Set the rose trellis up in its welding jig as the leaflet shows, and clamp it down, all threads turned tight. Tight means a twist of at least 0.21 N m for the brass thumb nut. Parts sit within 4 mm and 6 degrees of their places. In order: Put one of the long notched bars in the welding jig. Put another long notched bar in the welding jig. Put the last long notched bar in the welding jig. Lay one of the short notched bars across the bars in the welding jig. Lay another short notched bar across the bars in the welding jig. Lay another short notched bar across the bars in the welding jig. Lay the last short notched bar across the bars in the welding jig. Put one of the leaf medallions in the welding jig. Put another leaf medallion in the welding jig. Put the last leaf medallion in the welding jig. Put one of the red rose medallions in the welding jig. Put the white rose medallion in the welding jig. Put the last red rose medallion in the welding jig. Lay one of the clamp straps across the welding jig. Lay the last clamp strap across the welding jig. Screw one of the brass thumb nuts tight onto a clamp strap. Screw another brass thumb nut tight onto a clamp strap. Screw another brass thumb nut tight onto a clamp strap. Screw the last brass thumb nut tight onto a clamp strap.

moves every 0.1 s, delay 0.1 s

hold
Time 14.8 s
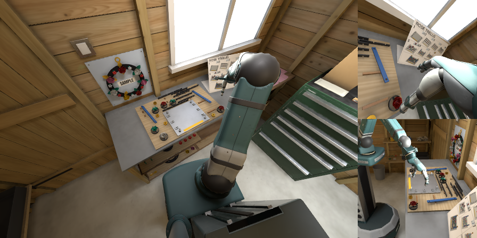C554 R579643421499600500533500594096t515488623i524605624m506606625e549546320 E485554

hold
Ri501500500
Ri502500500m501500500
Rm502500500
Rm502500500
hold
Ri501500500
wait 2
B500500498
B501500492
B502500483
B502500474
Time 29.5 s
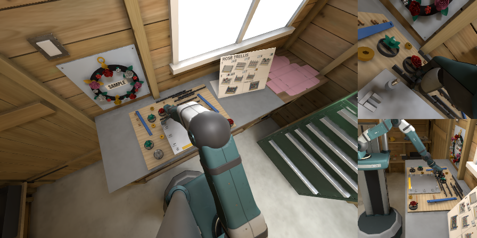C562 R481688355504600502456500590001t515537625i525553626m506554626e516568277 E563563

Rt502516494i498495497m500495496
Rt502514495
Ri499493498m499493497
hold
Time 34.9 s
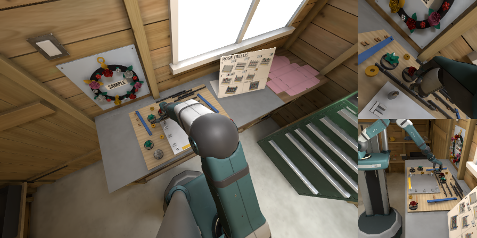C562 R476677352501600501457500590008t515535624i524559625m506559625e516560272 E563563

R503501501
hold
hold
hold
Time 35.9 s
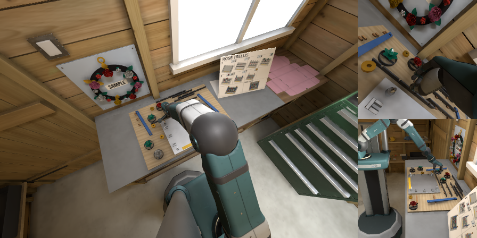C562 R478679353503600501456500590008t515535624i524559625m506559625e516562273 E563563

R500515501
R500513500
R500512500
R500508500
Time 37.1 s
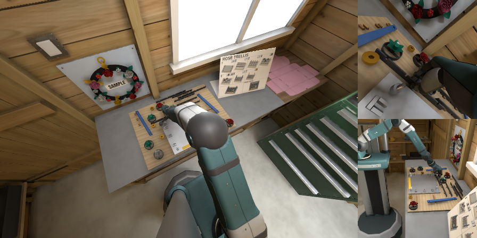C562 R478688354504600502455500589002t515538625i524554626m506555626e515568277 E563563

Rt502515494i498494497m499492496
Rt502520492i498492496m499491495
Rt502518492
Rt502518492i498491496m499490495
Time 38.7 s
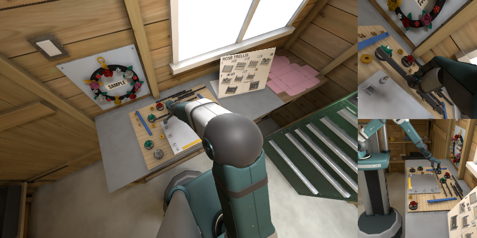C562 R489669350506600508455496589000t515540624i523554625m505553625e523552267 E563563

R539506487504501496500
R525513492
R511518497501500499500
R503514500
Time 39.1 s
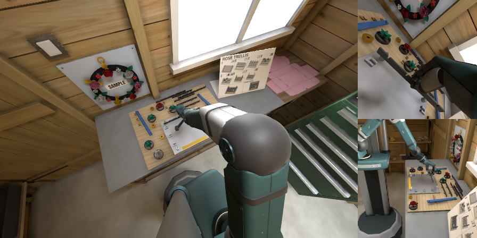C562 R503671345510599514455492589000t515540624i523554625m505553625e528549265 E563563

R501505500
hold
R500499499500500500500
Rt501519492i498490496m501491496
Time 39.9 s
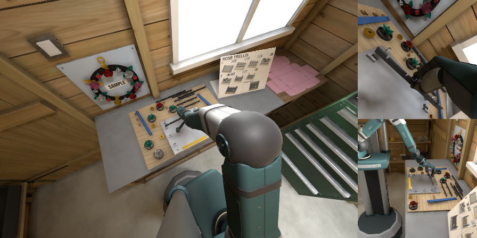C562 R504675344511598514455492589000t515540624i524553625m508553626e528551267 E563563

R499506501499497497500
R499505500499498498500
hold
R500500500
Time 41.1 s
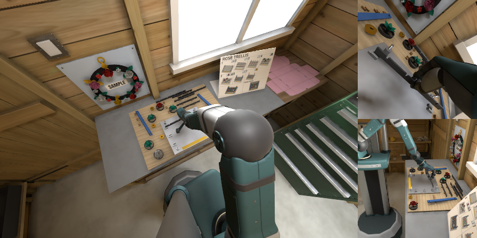C562 R504680345510599513456493589000t515540624i524553625m508553626e527553269 E563563

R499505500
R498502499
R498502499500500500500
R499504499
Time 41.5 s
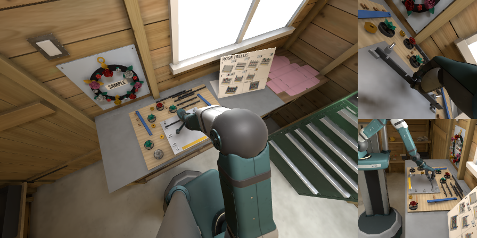C562 R504682345510599514456492590000t515540624i523553625m507553626e527555271 E563563

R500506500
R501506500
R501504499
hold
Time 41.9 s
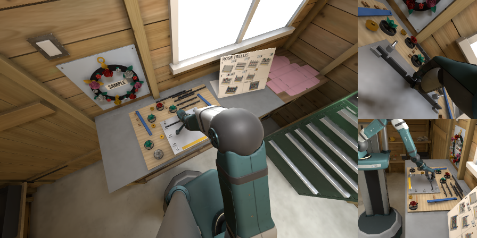C563 R504685345510599513456492590000t515540624i523553625m507554626e526557272 E563563

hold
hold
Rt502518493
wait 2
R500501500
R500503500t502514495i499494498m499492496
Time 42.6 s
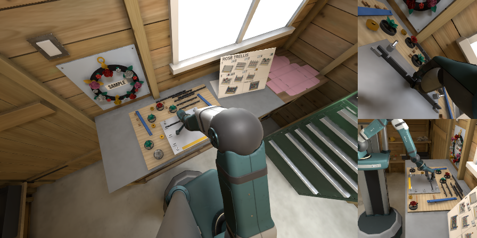C563 R504685344510599513457492590000t515540624i523553625m507554626e526557273 E563563

Rt501505499i500498500m499497499
Rt500499500i500501500m500501500
Rt500497500i500503500m500503500
Rt500495500i500506500m500505500
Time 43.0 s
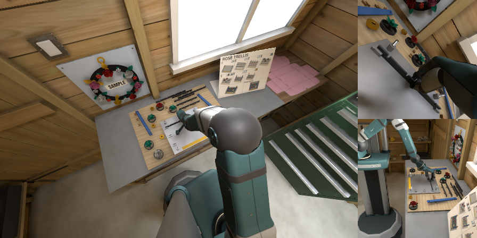C562 R504685345510599514456492590001t515538624i524554626m507554626e526558273 E563563

R501501500t500494500i500507500m500508500
Rm500506500
Rt500498500m500503500
hold
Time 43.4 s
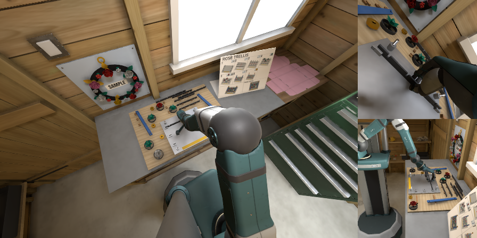C562 R504686344510599513457492590013t515533624i524561625m507561626e526558273 E563563

hold
R500497500
R500486500
R498475503t500498500i500502500m499502500
R492473517499500500500
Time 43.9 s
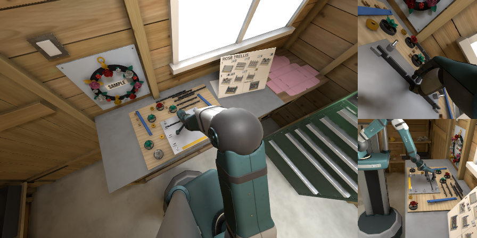C563 R504684344510599513457492590014t515532624i524562625m507562626e527556272 E563563

R485480533
R480490544498499500500
R477496549498499500500
R477499550498499500500
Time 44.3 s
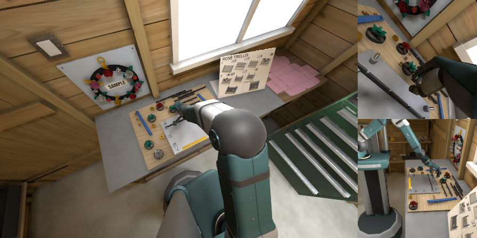C563 R499676356510599512456494590018t515531624i524563625m506564626e526557272 E563563

R477499551498499500500
R476500551498500500500
R476500551498500500500
R477500549499500500500
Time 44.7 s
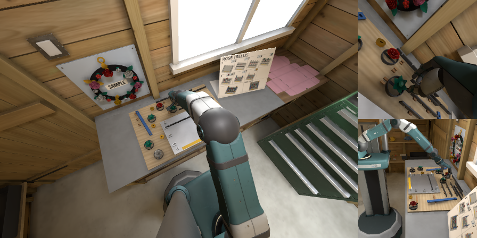C562 R489675377510599507455498589018t515530624i524563625m506564626e522571281 E563563

R479501546499500500500
R484506533
R491510520
R496508509
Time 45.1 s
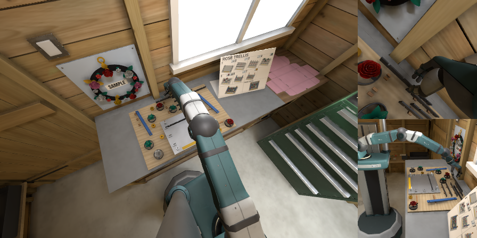C563 R481676394510599504455501589018t515530624i524563625m506564626e518594289 E563563

R499503503501500500500
hold
R500500500
hold
hold
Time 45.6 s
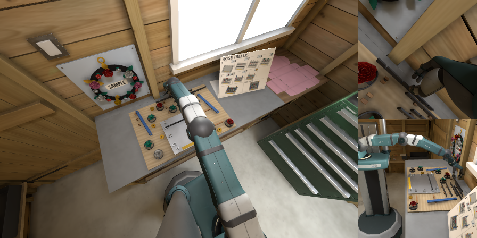C562 R480678397510599505455500589018t515530624i524563625m506564626e518599290 E563563

hold
R500507500
R499515500
R499519500
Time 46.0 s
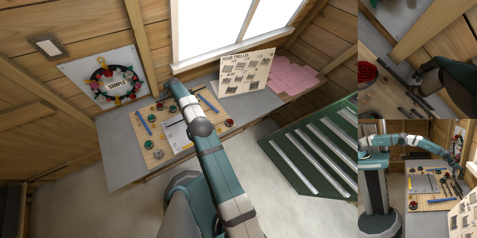C562 R480680397510599505455500589018t515530624i524563625m506564626e518600290 E563563

R499517500
R500514500
R500512500
R500507500
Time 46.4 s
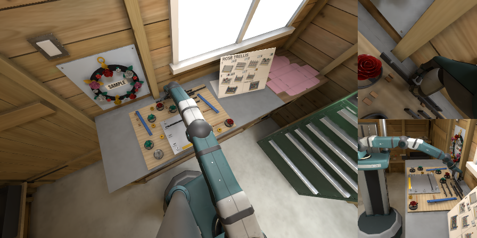C562 R480687397510599505455500589018t515530624i524563625m506564626e517606291 E563563

hold
hold
Rt500505500i500495500m500494499
hold
Rt500505500i500495500m500494500
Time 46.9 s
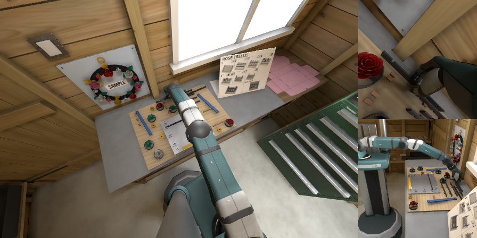C562 R480688397510599505455500589017t515531624i524563626m506563626e517608291 E563563

Rt500505500i500494500m500495500
Rt500504500i500495500m500495500
Rt500505500i500494500m500495500
Rt500505500i500495500m500495500
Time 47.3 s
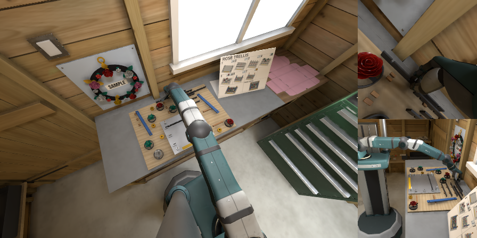C562 R480688397510599505455500589003t515537625i524556626m506555625e517608291 E563563

Rt501505499i499497499m500498499
Rt501512495i498495497m500496496
Rt502519492i498492496m499492495
Rt502519492i498491496m499491495
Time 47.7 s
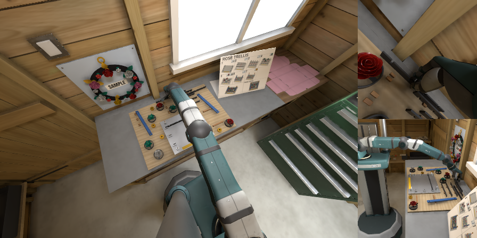C562 R480688397510599505455500589000t515539625i524554626m506554626e517608291 E563563

Ri498490496
Rm500490495
hold
hold
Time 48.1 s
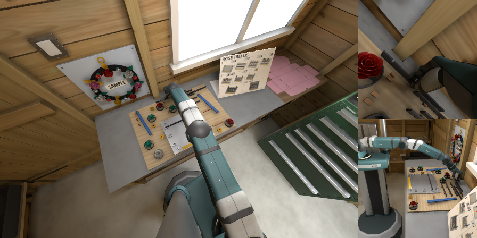C563 R480688397510599505455500589000t515540624i524554625m506554625e517608291 E563563

hold
R500486500
R501473499
R503462494
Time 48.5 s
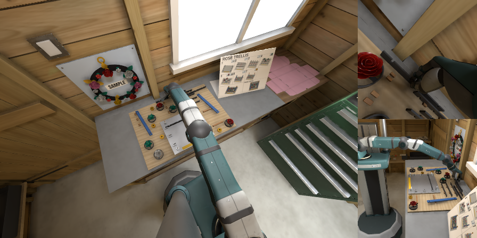C563 R480687397510599505455500589000t515540624i524554625m507554625e517606290 E563563

R506462487
R512470473
R518483459
R521492451
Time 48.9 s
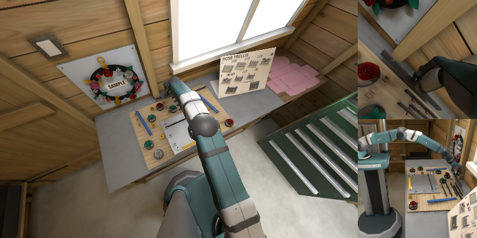C563 R482673392510599506455499589000t515540624i524553625m507554625e519586287 E563563

R522497450500500499500
R522500450
R522500449
R522500449
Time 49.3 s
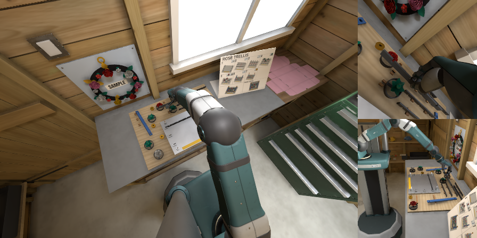C563 R491671372511599507455499589000t515540624i524553625m507554625e523565277 E563563

R522500449500500499500
R522500450
R522500450
R522500450
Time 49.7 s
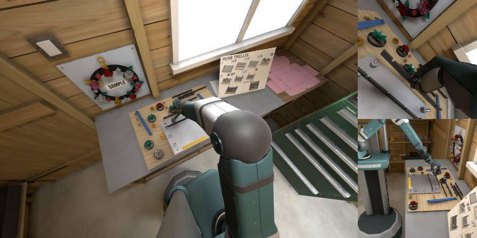C563 R499671351511599508455498589000t515540624i524553625m507554625e527552268 E563563

R522500451500500499500
R522500451500501499500
R522501451
R521502453
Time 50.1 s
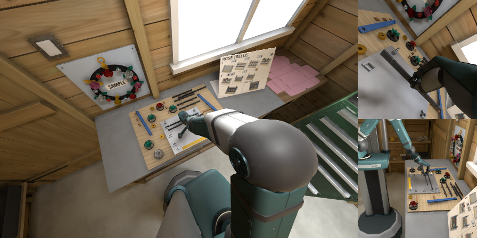C562 R508671330512599508455498589000t515540624i524553625m507554625e530543258 E563563

R518505458
R512513473
R506519489
R502515499500500500500
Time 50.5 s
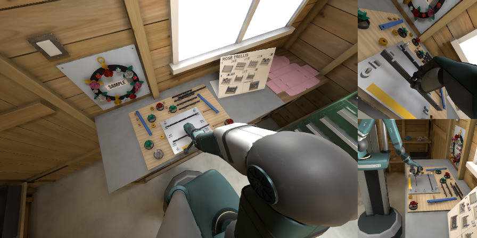C562 R515673314513599508456498590000t515540624i524553625m507554625e533540254 E563563

R501506501500500500500
hold
hold
Rt503518493
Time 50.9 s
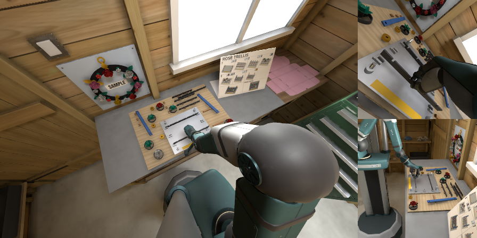C562 R515677313513599508456498590000t515540624i524553625m507554625e532542257 E563563

hold
hold
R500505500502501501500
R500510500503501502500
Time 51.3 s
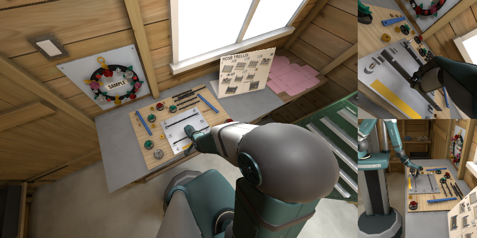C562 R515677313513599508456498590000t515540624i524553625m507554625e532542257 E563563

R501509500
hold
R500500499501500500500
hold
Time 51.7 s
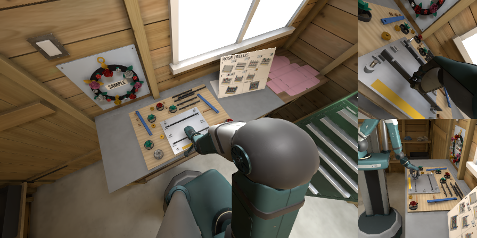C563 R515680313512599511457495590000t515540624i524553625m507554625e531544260 E563563

hold
hold
R501499500
hold
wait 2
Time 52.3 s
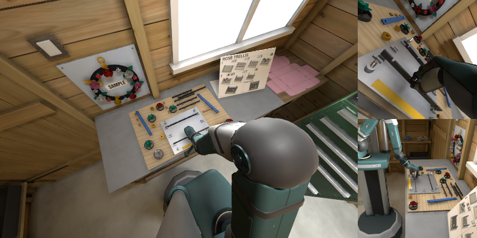C562 R515681313511599511457495590000t515540624i524553625m507554625e531545260 E563563

R500503500
R500506500
R500507500
R501506500
hold
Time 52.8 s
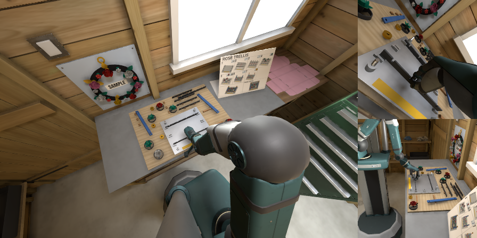C563 R515683313511599511457495590000t515540624i524553625m507554625e531546262 E563563

hold
R500499500
hold
hold
R500503500
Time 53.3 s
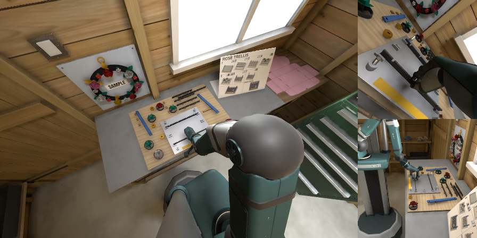C562 R515684313512599511457495590000t515540624i524553625m507554625e530547263 E563563

R500506500t502514495i498493498m499492496
R500505500t501505499i499498500m499497499
R501502500t500499500i500501500m500501500
Rt500497500i500503500m500503500
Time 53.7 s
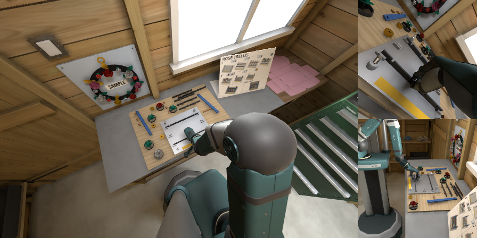C562 R515685314511599511457495590000t515539625i524554626m507554625e530548265 E563563

Rt500495500i501506500m500505500
Rt500493499i500507499m500507499
Rt500495500m500505500
Ri500502500
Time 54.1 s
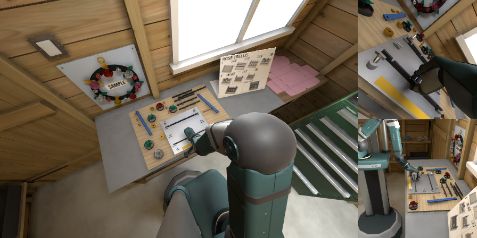C562 R516685314512599511457495590011t515534624i524560625m507560625e530548265 E563563

hold
Rm499500500
R500498500t500501500
R500487500
R498474501500499500500t500498500i500502500m500502500
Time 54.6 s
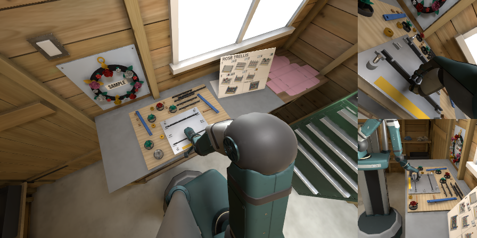C563 R516685313512599511457495590014t515532624i524561626m506562625e530548265 E563563

R492467509t500498500
R485469519499499501500
R477481532498499502500
R470492540498499502500
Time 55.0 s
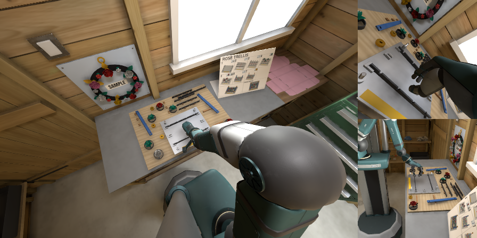C562 R511673319511599511456495590018t515530624i524563626m506563625e532541256 E563563

R466498544498499502500
R465499544498500502500
R465500544498500502500
R466500544498500502500
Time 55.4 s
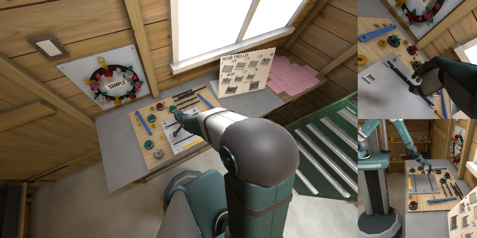C562 R498672337508599507456497590018t515530624i524563626m506564625e527546261 E563563

R465500544499500503500
R465499543499501503500
R466499543499501503500
R466500544499501502500
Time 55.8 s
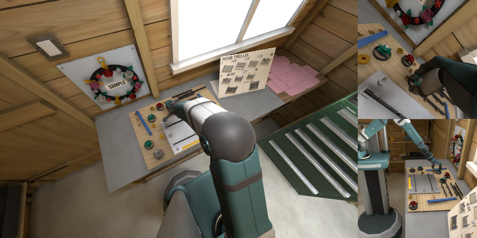C562 R484672355505600504456499590018t515530624i524563626m506564625e521556270 E563563

R467500543498501502500
R470500539499501502500
R475500532499501502500
R481500523
